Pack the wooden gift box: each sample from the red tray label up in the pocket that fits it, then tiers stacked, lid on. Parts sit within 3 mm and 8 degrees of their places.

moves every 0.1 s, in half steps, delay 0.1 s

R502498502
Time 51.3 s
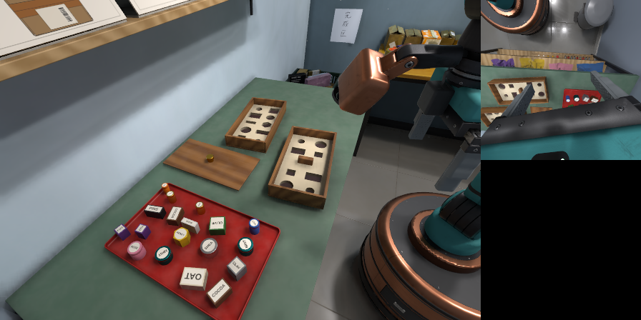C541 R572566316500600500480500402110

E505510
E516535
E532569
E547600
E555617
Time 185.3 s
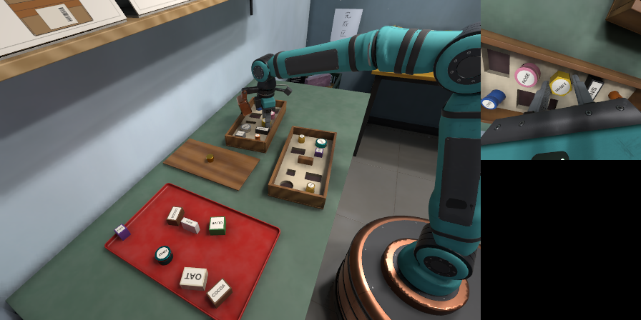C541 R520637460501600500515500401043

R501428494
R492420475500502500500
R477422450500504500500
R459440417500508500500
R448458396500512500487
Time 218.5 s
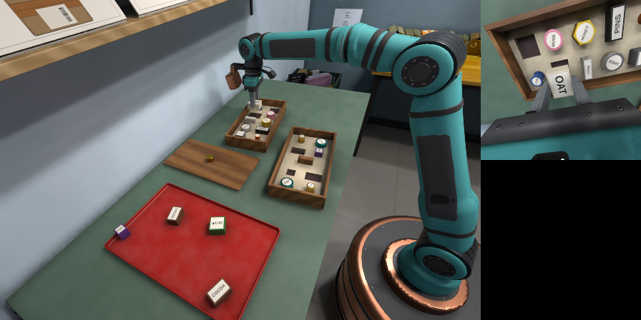C541 R509626481500600499464499407039

hold
hold
R501518497
R501536497
R501548497
R502542499
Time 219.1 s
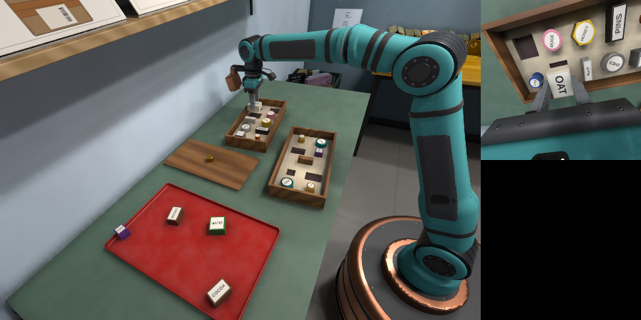C541 R509630480500600499464499407039

R504528499
R502518499
R501510497
R501508497
hold
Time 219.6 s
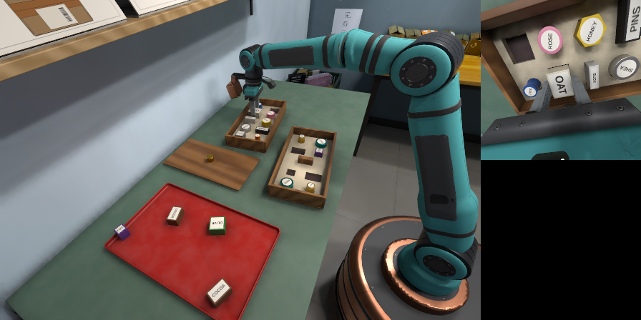C541 R509636481500600499464499407039

hold
hold
R501502497
R501508497
R501508497
R501504497502500499510
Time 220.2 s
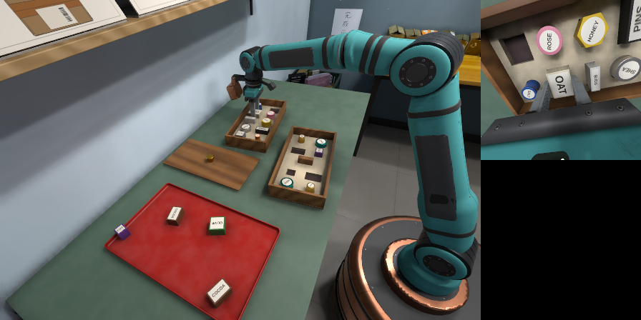C541 R509638480500600499464499407039

R501500497502500499508
hold
hold
R502494499
R502484499
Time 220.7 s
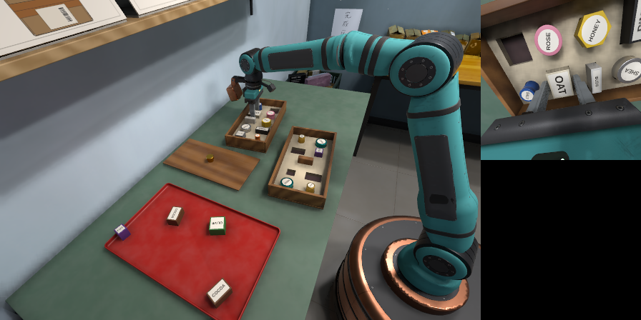C541 R509638480501600500464500407047

R501470497
R501446497
R500428494
R489420478501498502500
R472424457500494500500
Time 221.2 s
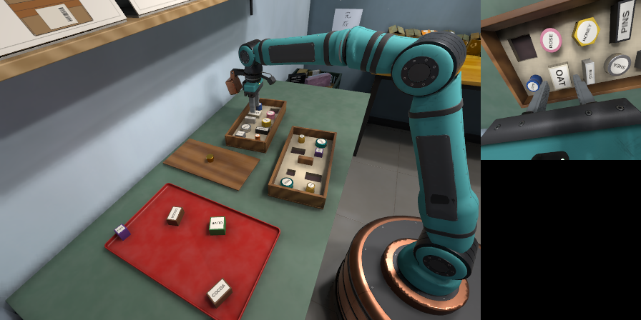C541 R509627480500600500464500407047

R453440430500488500500
R438458410500482500493
R431478395500476500500
R429488391498474501500
R428494391498472501500
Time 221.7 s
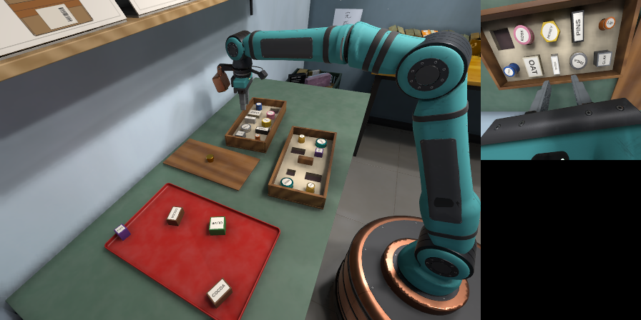C541 R495619461500600500477501403040

R427496392498472500500
R428498390500470500500
R427498389500468500500
R427498391500468502500
R427496391498468502500
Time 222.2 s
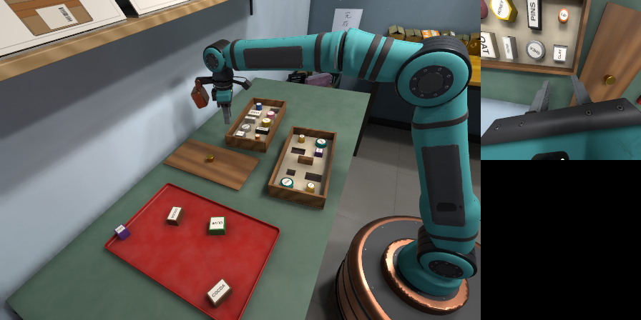C541 R479619437501600501501501400040

R429496392498468502500
R428496390498466500500
R427498390500466500500
R426498391500466500500
R427498390500466502500
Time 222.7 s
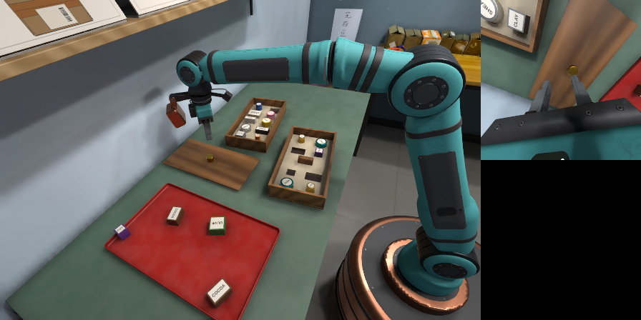C541 R462619413501600500526500403040

R428496391499466502500
R429498390497466501500
R428498393498466499500
R428498393500466500500
R427498393500468500500
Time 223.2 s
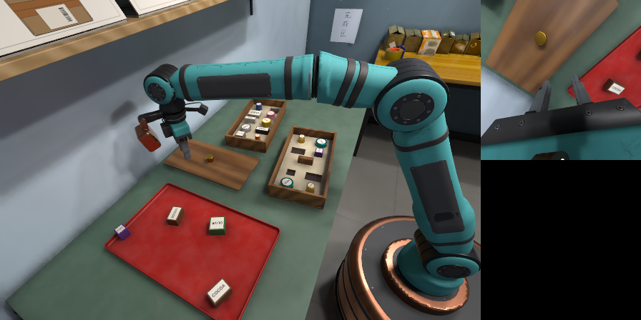C541 R446619389501600500551500414040

R428496390499470502500
R428496391499470502500
R428498391499470502500
R428498391499472502500
R426498393498474499500
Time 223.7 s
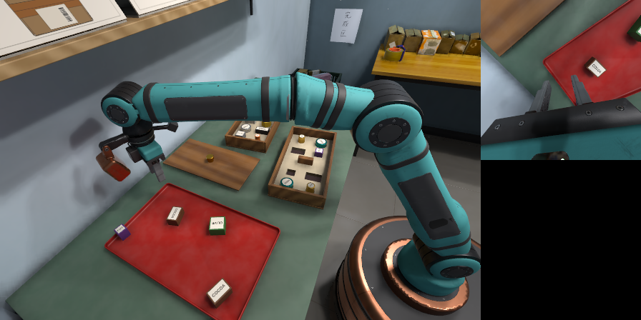C541 R430619365500600500569500428040

R427500394500476500500
R428508394500482500500
R432518397499488501500
R442530413
R456540433
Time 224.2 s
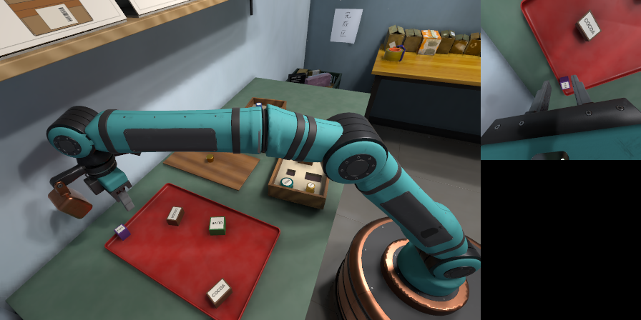C541 R414622342500600500578500437040

R475538459
R488530479
R497516493
hold
hold
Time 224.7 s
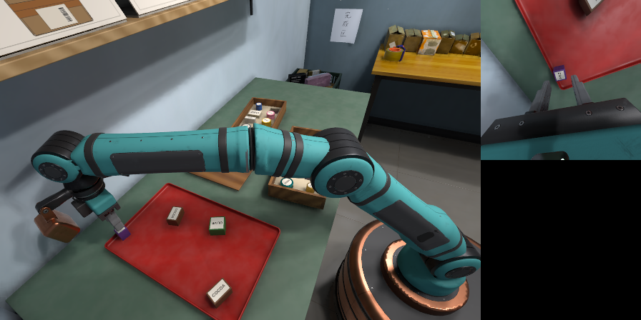C541 R410628336500600500578500437040

hold
hold
hold
R503498503
R502498506
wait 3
R504514502
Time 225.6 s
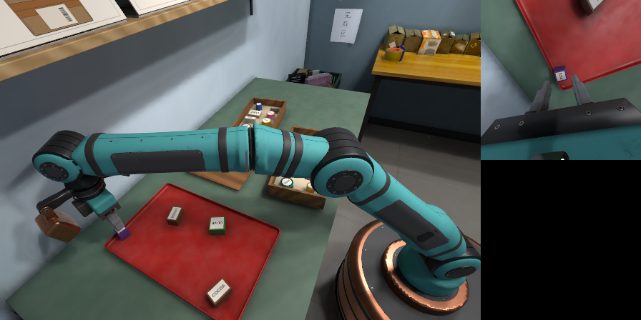C541 R410629337500600500578500437040

R504532502
R504546502
R501546502
R501536502
R501522502
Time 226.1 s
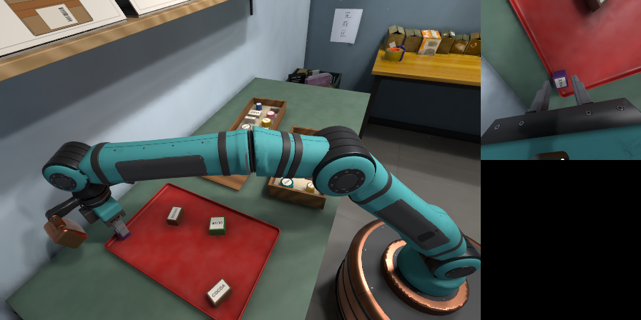C541 R410638337500600500578500437040

R503508500
hold
hold
R501498502500500500460
hold
